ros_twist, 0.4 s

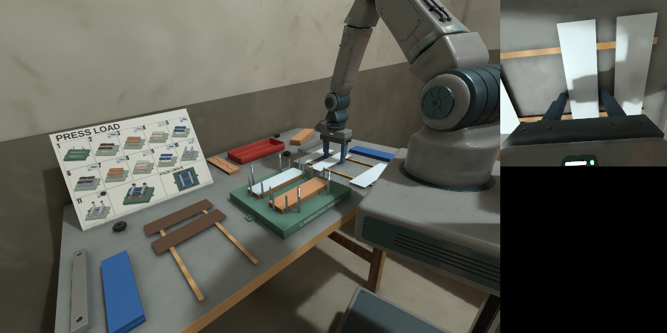R 399 -230 16, -1 1 -100, 98 -22 -1, 66. Base. Camera 61 612 404, 63 -65 -42, -75 -66 -10

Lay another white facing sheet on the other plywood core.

twist: {linear: {x: 0.000, y: 0.000, z: 0.000}, angular: {x: 0.00, y: 0.00, z: 0.00}}
gripper: {position: 0.047}
cmd_vel: {linear: {x: 0.000, y: 0.000}, angular: {z: 0.000}}
